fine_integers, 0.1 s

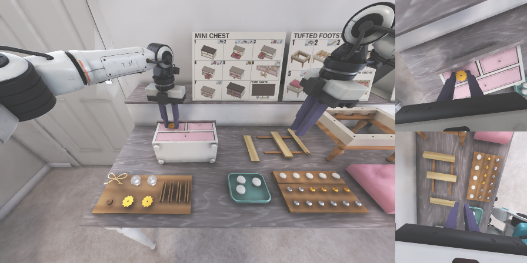R 471 -320 213, 1 0 -100, -100 0 -1, 17. L 586 111 136, 0 0 -100, -19 -98 0, 33. Base. Head 0 42. Camera 153 0 488, 74 0 -67, 0 -100 0
47072,-31995,21268,-22139,22235,-70,1740,58649,11058,13594,31259,-2988,-24,3334,0,0,0,16,7341

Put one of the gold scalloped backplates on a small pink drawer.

47086,-31993,21263,-22141,22236,-68,1740,58656,11063,13526,31228,-2985,-66,4334,-3,-7,-2,14,7338
